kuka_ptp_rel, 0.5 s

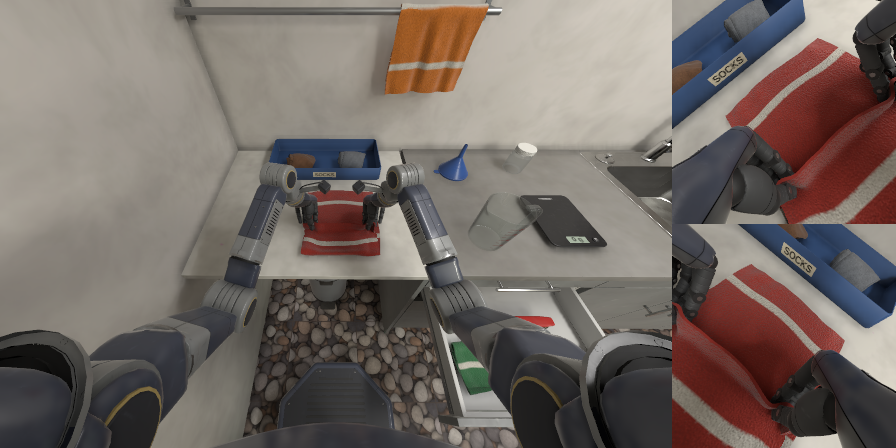R joints 10 41 -27 74 25 -90 11, 556 -102 305, -33 11 -94, 93 20 -31, 0, tips 14 40 125, 22 51 126, 4 51 126, -13 47 122, -27 48 109. L joints 2 40 -19 72 19 -90 11, 558 75 304, -34 -11 -94, -93 20 31, 0, tips 14 -38 125, 21 -50 125, 2 -48 125, -13 -47 122, -28 -49 109. Torso joints 651. Base. Head 0 52. Camera 110 0 883, 61 0 -79, 0 -100 0

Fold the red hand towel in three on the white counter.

R: PTP_REL {A1 -0.06, A2 0.13, A3 0.02, A4 -0.39, A5 0.03, A6 0.23, A7 -0.10}
R: GRIP(29.8)
R: SET_thumb({thumb_x -4.6, thumb_y -53.8, thumb_z 15.4})
R: SET_index({index_x 4.4, index_y 42.3, index_z 8.9})
R: SET_middle({middle_x -0.5, middle_y 27.7, middle_z 4.5})
R: SET_ring({ring_x 0.0, ring_y 24.4, ring_z 0.9})
R: SET_little({little_x -1.5, little_y 23.8, little_z 0.2})
L: PTP_REL {A1 -0.11, A2 0.18, A3 0.01, A4 -0.23, A5 0.01, A6 0.06, A7 0.05}
L: GRIP(30.5)
L: SET_thumb({thumb_x -3.8, thumb_y 52.7, thumb_z 17.1})
L: SET_index({index_x 3.7, index_y -39.7, index_z 10.3})
L: SET_middle({middle_x -0.6, middle_y -31.4, middle_z 5.6})
L: SET_ring({ring_x -1.0, ring_y -26.4, ring_z -0.1})
L: SET_little({little_x -0.5, little_y -24.9, little_z 0.2})
